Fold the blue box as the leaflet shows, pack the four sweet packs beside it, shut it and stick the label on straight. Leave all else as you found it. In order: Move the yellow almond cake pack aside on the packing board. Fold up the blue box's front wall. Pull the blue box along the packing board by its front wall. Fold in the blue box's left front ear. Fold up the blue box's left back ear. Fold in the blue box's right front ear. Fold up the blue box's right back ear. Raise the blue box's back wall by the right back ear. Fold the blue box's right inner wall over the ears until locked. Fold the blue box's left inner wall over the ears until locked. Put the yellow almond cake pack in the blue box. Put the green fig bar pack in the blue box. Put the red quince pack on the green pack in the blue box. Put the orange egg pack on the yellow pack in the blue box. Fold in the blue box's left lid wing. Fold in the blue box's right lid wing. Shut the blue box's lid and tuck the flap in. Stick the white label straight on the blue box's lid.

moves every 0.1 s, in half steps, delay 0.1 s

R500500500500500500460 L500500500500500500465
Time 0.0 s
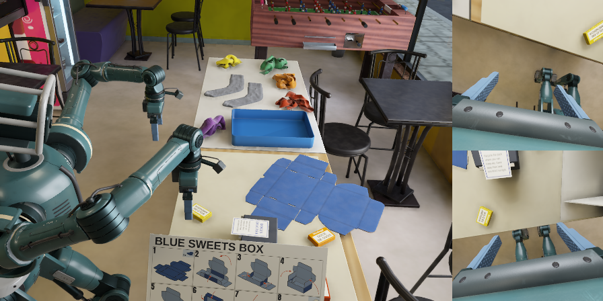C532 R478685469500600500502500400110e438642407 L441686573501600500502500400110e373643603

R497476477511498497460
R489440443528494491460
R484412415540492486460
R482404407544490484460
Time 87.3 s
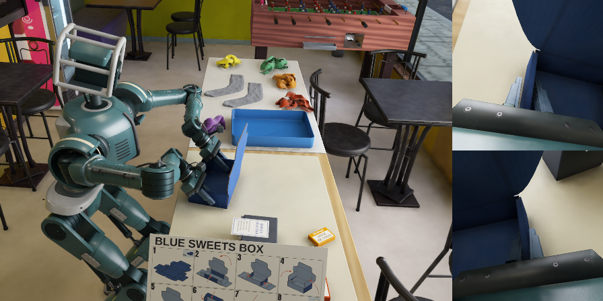C532 R494732528567572483476500403009e457664469 L508729580568571481474499403024e465690666

hold
hold
L510498510
L507502504503496499476
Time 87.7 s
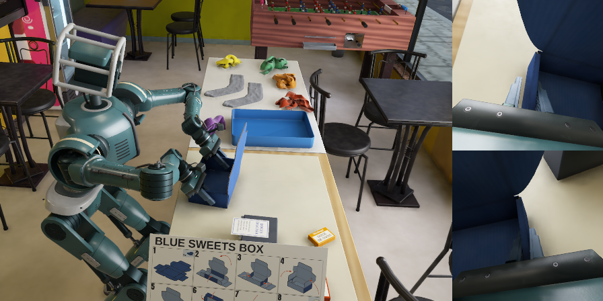C532 R494732528568572484476501403009e456665468 L508728581568571481474499403024e464690667

R502528488489506499500 L506504497
R502528488493506496500 L506506494
R502528488498506496500 L505506499
L504506500
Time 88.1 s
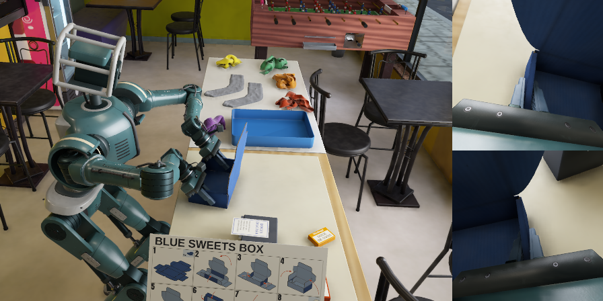C532 R494732529567572483476500403009e457664468 L508729580568571481475499403012e465691665

R503528490
R503528490498504496500
hold
hold
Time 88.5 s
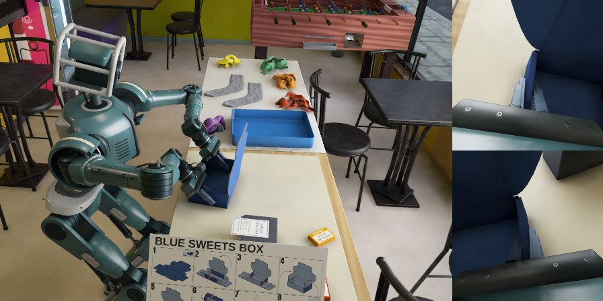C532 R494732528568572484476501403009e456665468 L508729580568571481475499403012e465691665

R503520490496504495517 L504512500503498499509e504498498
R503512490496502495500 L506522501
R502504492498500496500 L506536501503498499500
R502498492 L508544502503498499509
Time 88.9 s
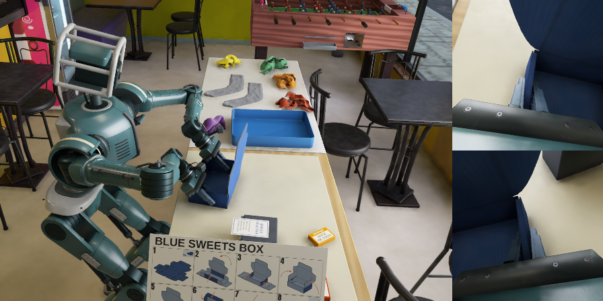C532 R494732529567572483475500403018e457665468 L508730580568571482475499403013e466691665

R503500495499496495500 L508548502
hold
hold
hold
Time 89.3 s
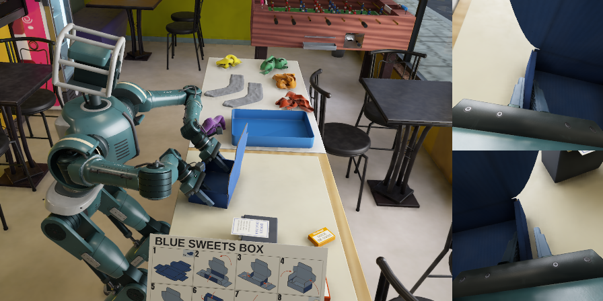C532 R494731527569571483476500403026e456664468 L508731580570569482475500403014e465692665

R499470502504500525500 L505530503502500504490
R496436507511500550500 L503518502
R497424526523498557500 L503508502501500503500
R498442547532494553474 L501498503502502501494
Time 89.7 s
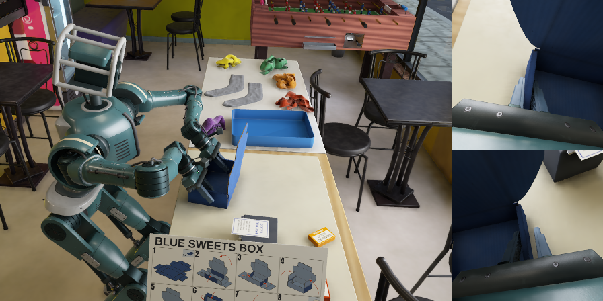C532 R493725528556581485476499403026e453659465 L508731580569570482476499403012e465692665

R507474573541490544500 L502496501502502501495
R514502593548488537500 L500496500502502501495
R517534599546490528500 L500500500502500501495
R516556590538492522500 L500500500
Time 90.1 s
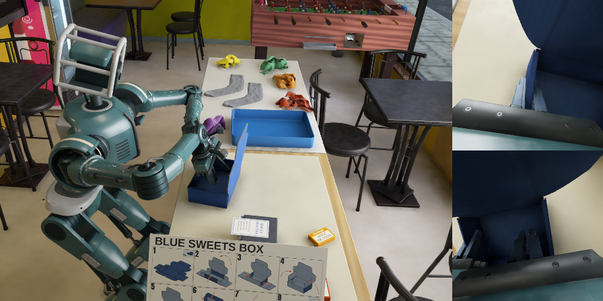C532 R495719544524595518480523405000e455665466 L508731580568571482475500403009e465691665

R512574564523496513500
R508578534
R501574514
R500558504
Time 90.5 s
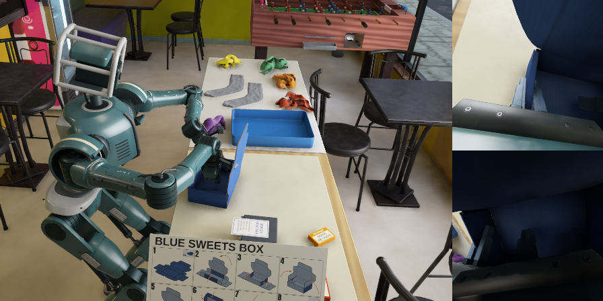C532 R498732555516594531480534408000e459674470 L508731580568571483475500403009e466691665

R500534500
R498528499
L499496497502500501500
hold
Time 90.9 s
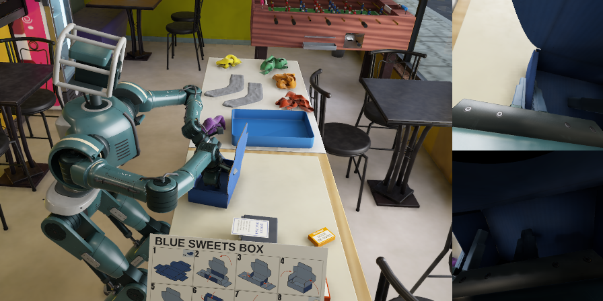C532 R498736556517593532480535408000e459677470 L508731580569571482475499403009e465692665

L499496497502500501508
L500500500
L502508501
L503522502500500500508
L505538503
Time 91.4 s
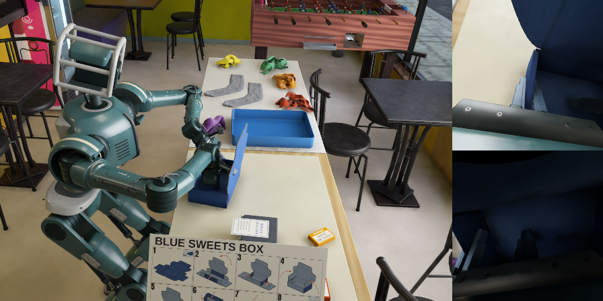C532 R498736556517593532480535408000e459677470 L508731580568571482475500403010e465692665

L505542503e496512502
hold
L505542503500500500508
hold
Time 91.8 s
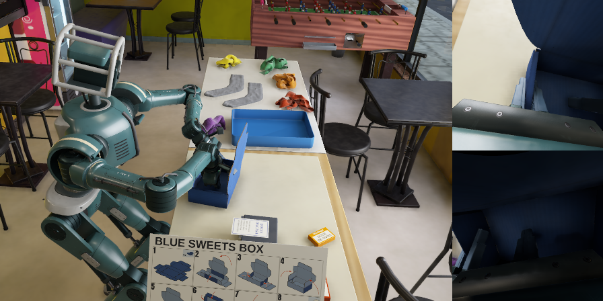C532 R498736556518593532480535409000e459677470 L508732580569571482475499403010e465691665

hold
R498532499 L503522502502500501507
R498538499 L501504503502500501510
L502496508
R499538497 L504490514
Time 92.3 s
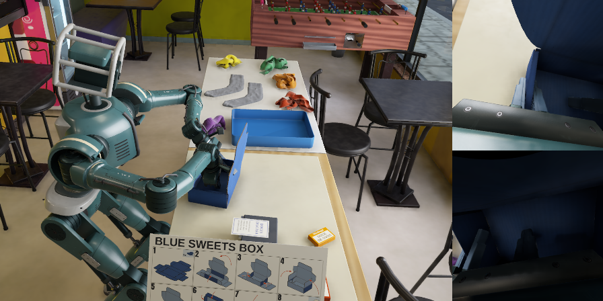C532 R498736556517593533480536409000e459677470 L508731580568571482475500403014e465691665

L506492517
L506496513
L506504513
L507514511
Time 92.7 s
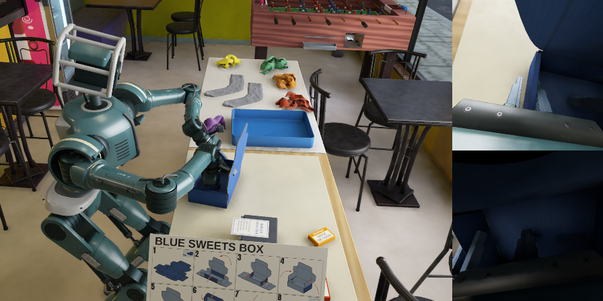C532 R498736556517593533480536409000e459677470 L508730582568571482474500403022e464690667

L508530509
L510546510
L510544510
L512540511
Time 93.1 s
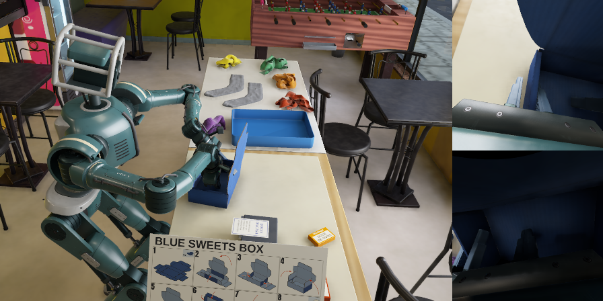C532 R498736556518593533480536409000e459677470 L508732582568571482474499403021e464692667

hold
hold
hold
R496490491e498480496 L509512500e503502495
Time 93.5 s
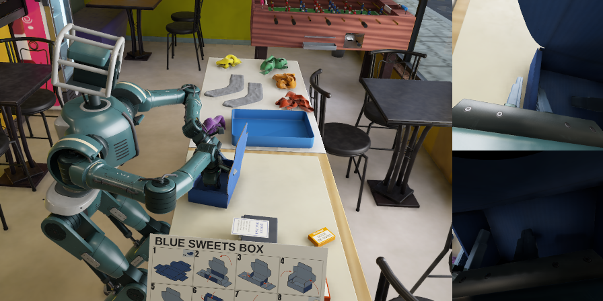C532 R498736556518593533480536409000e459677470 L508732582567572482474499403021e464692667

R490442481 L504492493502498501500e512492486
R486404469496502502500 L496488491506500522500e520476481
R484392456497504501500 L487488495513500546500
R480428426493510505500 L477492503516500564500
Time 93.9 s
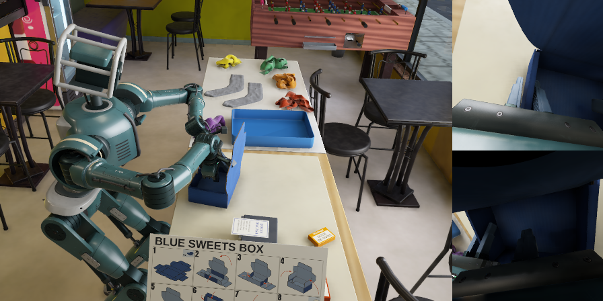C532 R496723551516594531479534408000e457671467 L507731581558580485475500403020e466689665

R476470397489516507540 L475494504516500564493
R473494378487520511540 L483494502510502543500
R472500376489520512540e438492430 L492498498504502516493
R471502377487520511540 L497502501501500503495
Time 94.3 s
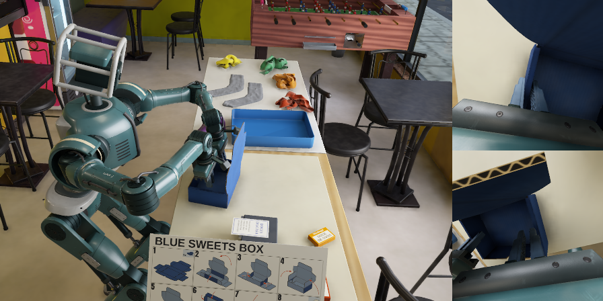C532 R490716527513597521465525410019e444665451 L504729581525597493474500403013e472684658

R472502376487520511540 L499502502500498500500
R470504375487520511540 L492498514500490500497
R472502376487520511534 L483494530500482500500
R471500377487520511500 L469494551500468500497
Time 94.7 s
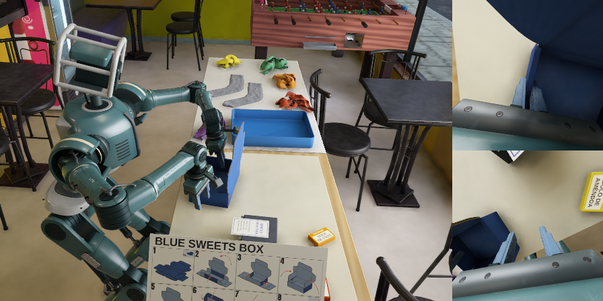C532 R484716505509599513452516414050e433665442 L502729583525597495479500402009e471684658

R472500376487520511500e431502463 L458496566500456500497
R471504377487522511500 L450500571500450500500
R472510383488520509500 L449500570500448500500
R480538415492514507500 L453502563500452500500e462492538
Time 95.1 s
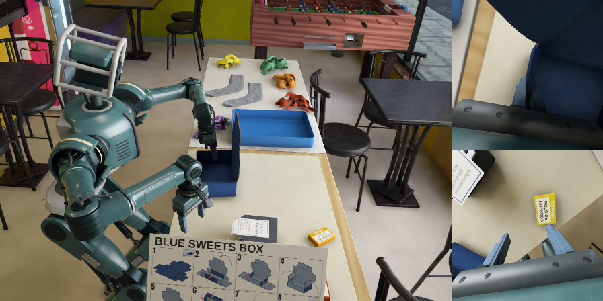C532 R477716479503600504439505421071e418667433 L494728597526597502510500400009e465683667

R489564447494508506500 L459504552500458500500
R496552479496504502500 L471508534500470500500
L482512520500482500517
L492508509500492500500
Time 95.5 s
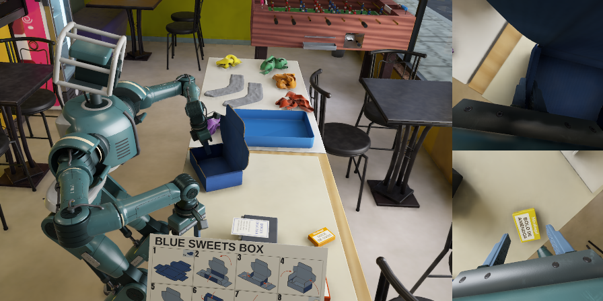C532 R475725470500600500435500424071e412670430 L486729606524597509536500407009e458683674

hold
hold
hold
hold
L500492500501500503500
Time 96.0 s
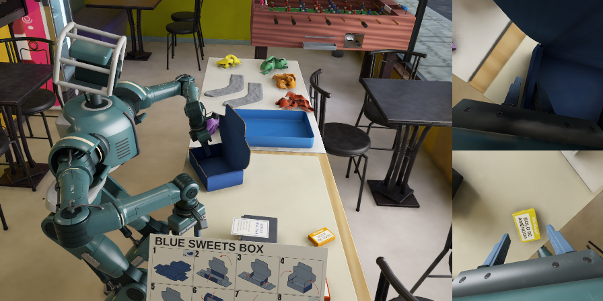C532 R475725470500600500435500424071e412670430 L486730607524597509538500407026e457683675

L497454501496500516500
L492418507489500528500
L479416536486500529500
L469440570490500522500
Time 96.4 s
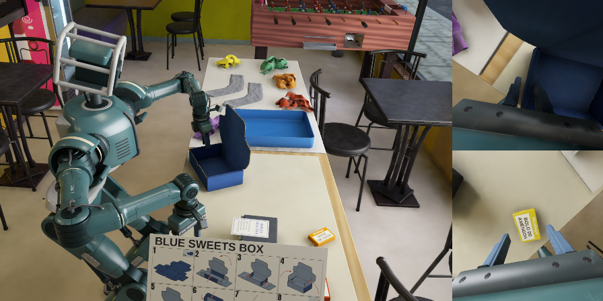C532 R475725470500600500435500424071e412670430 L484717609509600504538500407026e455678677

R500500500 L465464598494500515500
L469478607496500511500
L489486609497500510500
L515488607498500508500
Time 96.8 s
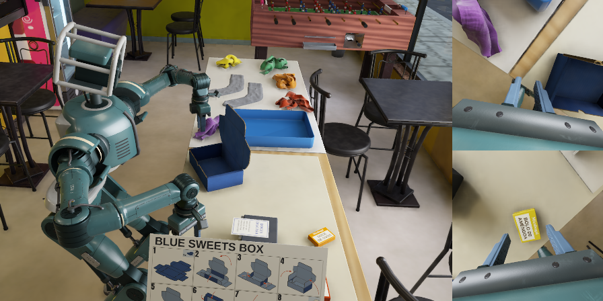C532 R475725470500600500435500424071e412670430 L479711631500600499538499407026e435676689

L542488600498500508500
L556490587498500508500
L543496554499500506500
hold
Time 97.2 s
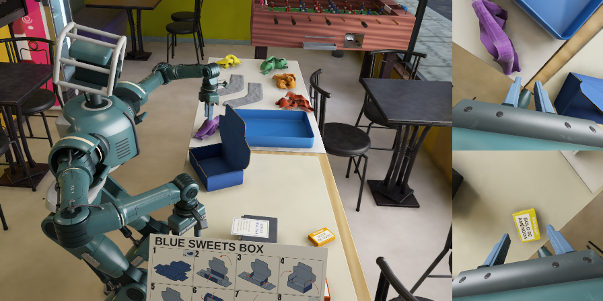C532 R475725470500600500435500424071e412670430 L487709647495600497538499408026e430676691

hold
hold
hold
hold
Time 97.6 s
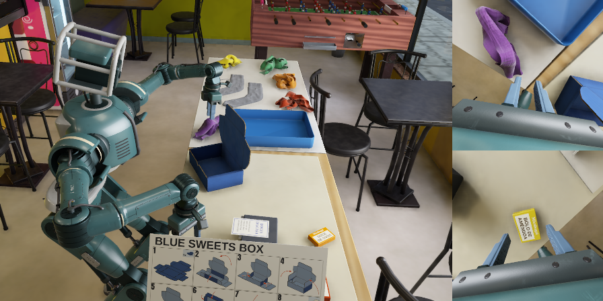C532 R475725470500600500435500424071e412670430 L488709648495600498538500407026e431676691

R497498501 L500498500
L497498501
hold
hold
hold
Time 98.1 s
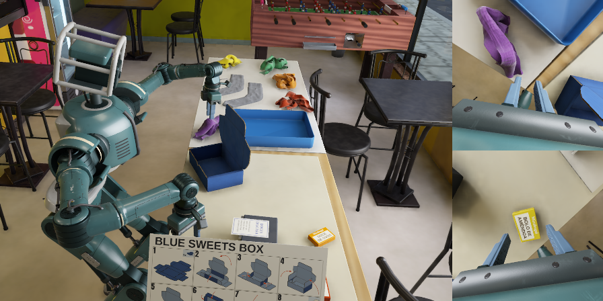C532 R475725470500600500435500424071e412670430 L487709648495600498538500407026e431676691

R500522500500500500497e500518500 Le505514499
R498544499
R496558500500498500497
R497550501
R497534501500498500497 L500500500
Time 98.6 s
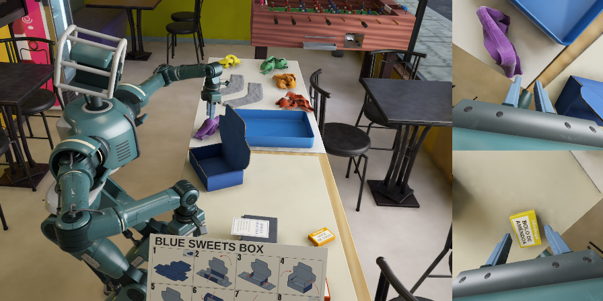C532 R474732470500600500435500424065e411674430 L487709648495600498538500407026e432678691

hold
R500502500500500500497
hold
R500500500500500500497
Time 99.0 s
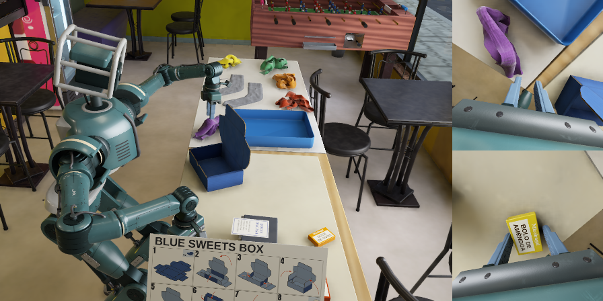C532 R474737470500600500436500423059e411675430 L487709648495600498538500407026e432678691

hold
R500500500500500500497
hold
R500500500500500500497
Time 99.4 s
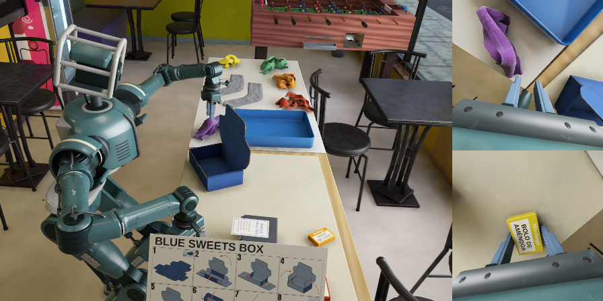C532 R474737470500600500436500423053e411675430 L487709648495600498538500407026e432678691

hold
R500500500500500500497
hold
hold
R500500500500500500497
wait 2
R500454500
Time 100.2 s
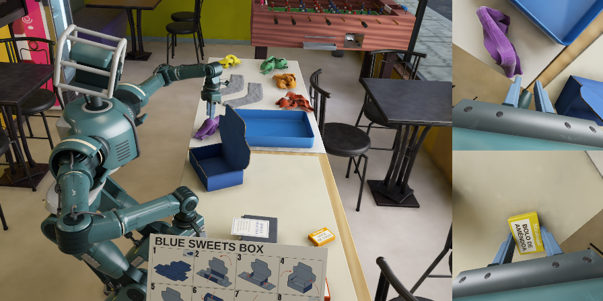C532 R474737470500600500436500423048e411675430 L487709648495600498538500407026e432678691

R501408503
R501386514500502500500
R503398532500504500500e521460512
R507430564500508500500
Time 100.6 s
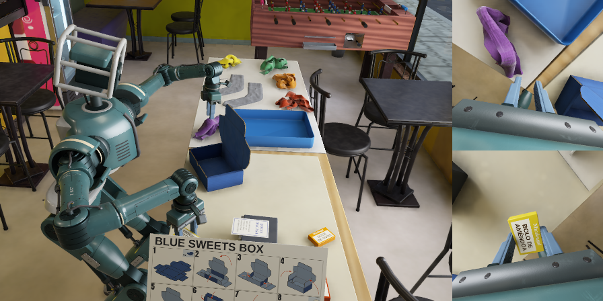C532 R474719472500600500435500424048e412671430 L487709648495600498538500407026e432678691

R511462594499510502500
R513490611499512502500
R513500615500512500500
R511504614502514501500e576476552
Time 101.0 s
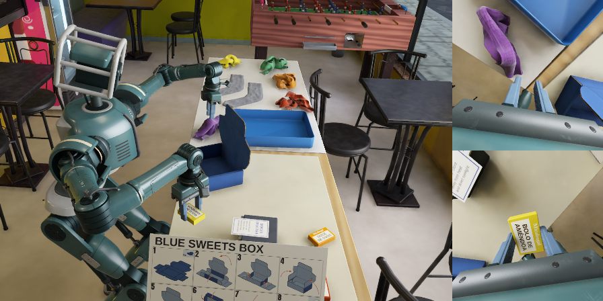C532 R477712494500600499429499430048e428664439 L487709648495600498538500407026e432678691

R511502614502514501500
R514502614501512498500
R513504615501512498500
R513504615500514500500
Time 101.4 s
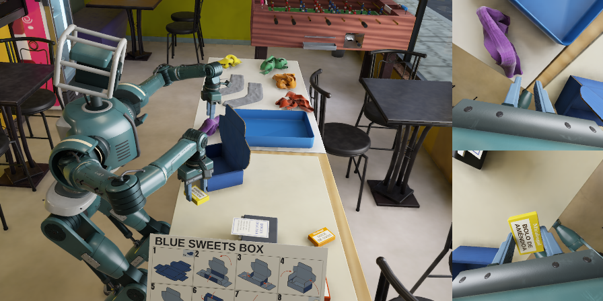C532 R480713517500600499422500437048e444659453 L487709648495600498538500407026e432678691

R511504614502514501500e562484588
R512502613503512499500e554484591
R512502613501512498500e548488594
R514502614500512500500e544492601
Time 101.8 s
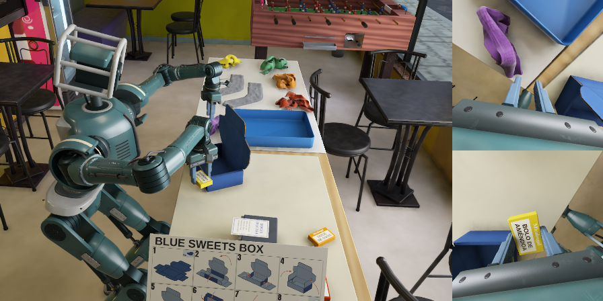C532 R483713538500600500417500444048e453657467 L487709648495600498538500407026e432678691

R514504614500512500500
R514502614503512499500
R513504615503514499500
R513502615501514498500
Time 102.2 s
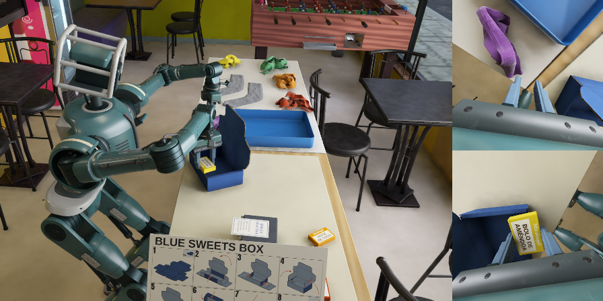C532 R486714565499600500412499453048e463656494 L487709648495600498538500407026e432678691

R512502613500512500500
R512502613500512500500
R513504606501512498500
R508502567
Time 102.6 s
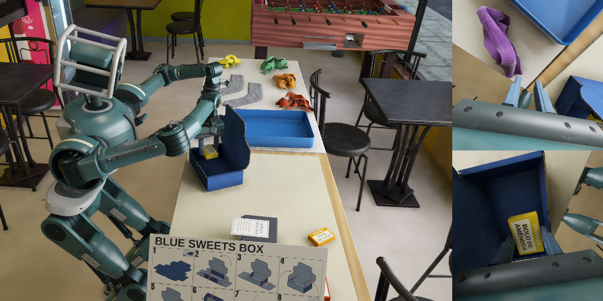C532 R488715588499600499408499461048e463659519 L487709648495600498538500407026e432678691

R504500525
hold
hold
hold
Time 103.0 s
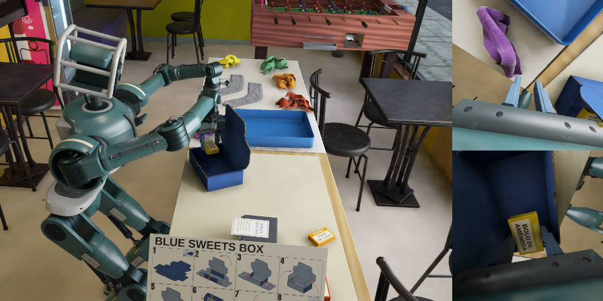C532 R489715591500600500408500461048e462659522 L487709648495600498538500407026e432678691

hold
R502500497
hold
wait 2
R504536498
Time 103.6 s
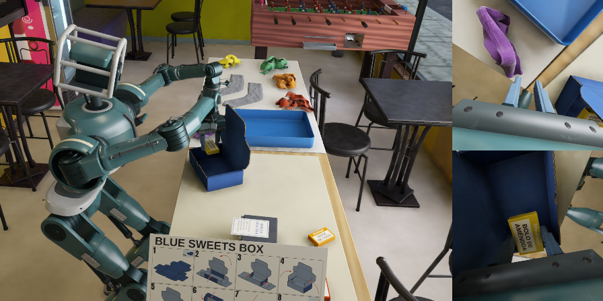C532 R489715591500600500408500461048e462659522 L487709648495600498538500407026e432678691

R507572495
R507592495
R504584498
R500562500
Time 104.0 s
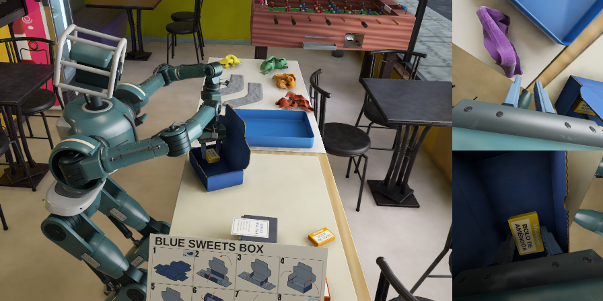C532 R490727590500600500408500461048e463665521 L487709648495600498538500407026e432678691

R500538500
R500516500
hold
hold
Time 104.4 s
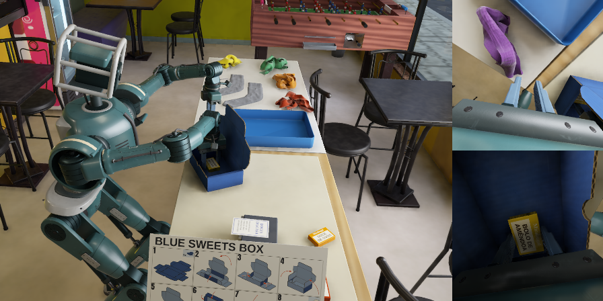C532 R490736590500600500408500461048e464670521 L487709648495600498538500407026e432678691

R500504500500500500515
hold
hold
hold
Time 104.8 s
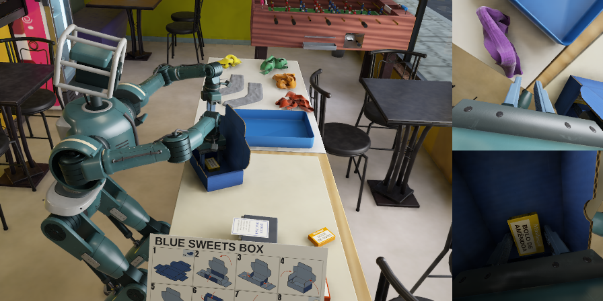C532 R490736590500600500408500461063e464670521 L487709648495600498538500407026e432678691

R500474500
R500428500
R501394494500502500500
R505388482500506500500
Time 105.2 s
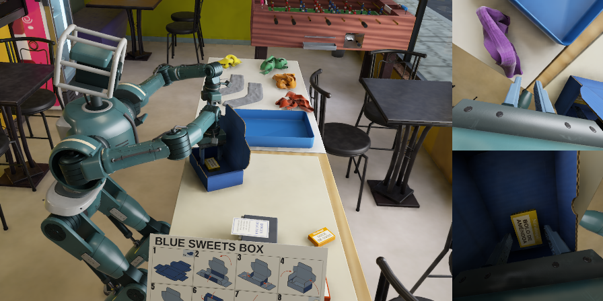C532 R490724590500600500408500462063e463664521 L487709648495600498538500407026e432678691

R513412457503516499500
R523452423505528499500e502464420
R533484397505536499535
R537500387505538499500
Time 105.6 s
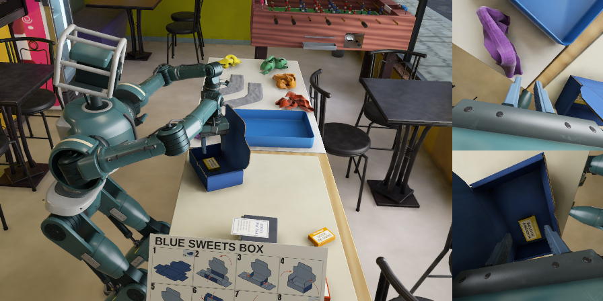C532 R495712576502600503402502479066e463656506 L487709648495600498538500407026e432678691

R536504389505538499500
R537504387505540499500
R537504387505540496500
R537504387505538496500
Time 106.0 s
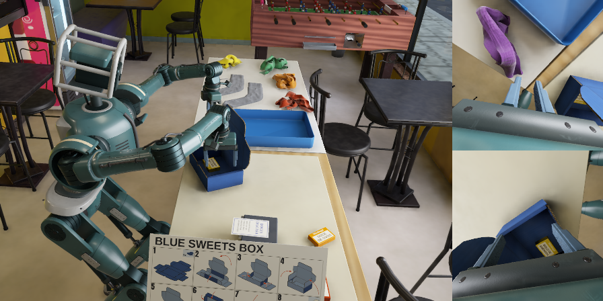C532 R501712555504600506400504503097e462656490 L487709648495600497538500407026e432678691

R536502389505538499500
R537502387505540499500
R537502387505540496500e467504428
R536504389505538496500e467502437
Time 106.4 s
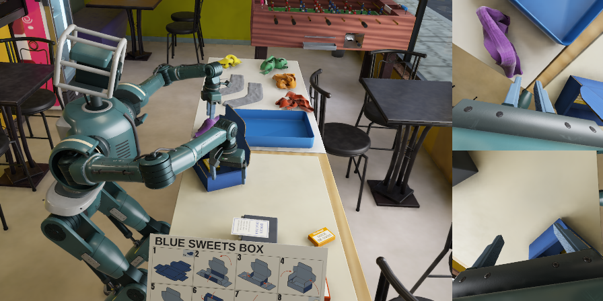C532 R508713532508599508405506531098e456657472 L487709648495600498538500407026e432678691

R537502387506538497500
R537502387505540499500
R537504387505540499500
R536504389505538496500
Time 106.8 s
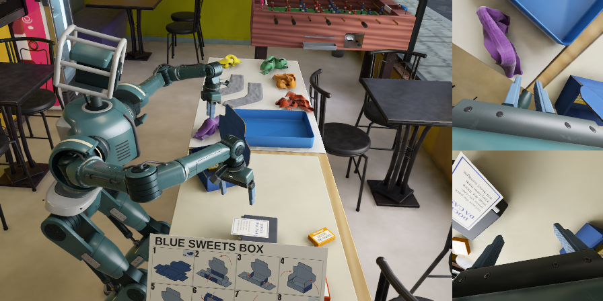C532 R515714509513599509418506557098e449659460 L487709648495600498538500407026e432678691

R537502387505538496500
R537502387505540496500
R537504387506540497500
R538504386506538497500
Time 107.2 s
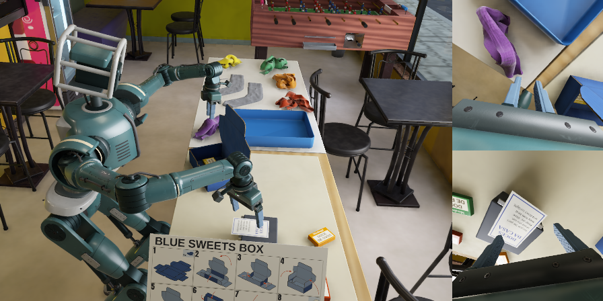C532 R523715482519598509440504580098e443663451 L487709648495600498538500407026e432678691

R537502387506538497500e495504493
R537502387505538496500
R537504387505540496500
R536510389504538498500
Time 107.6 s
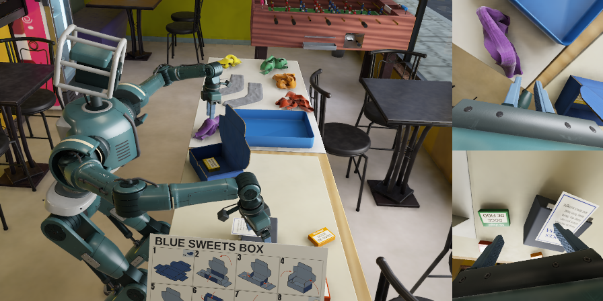C532 R530715458523597507464501593098e443665450 L487709648495600498538500407026e432678691

R532528408504532498500
R526554439502520497500
R518558469501510498500
R509534489
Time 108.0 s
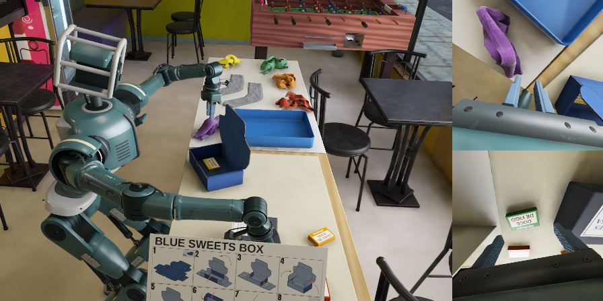C532 R535723444525597506480500598098e447669453 L487709648495600498538500407026e432678691

hold
hold
hold
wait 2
R499500502
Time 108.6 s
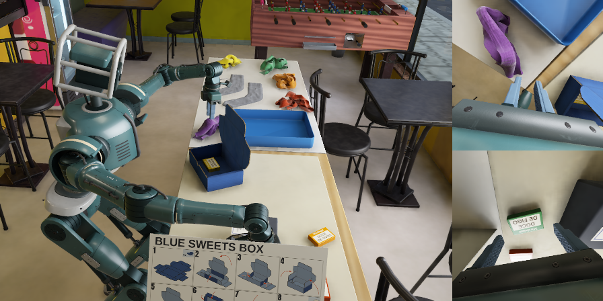C532 R535725444525597505480500598098e448671454 L487709648495600498538500407026e432678691

hold
hold
hold
R501520498500500500497
R504542498
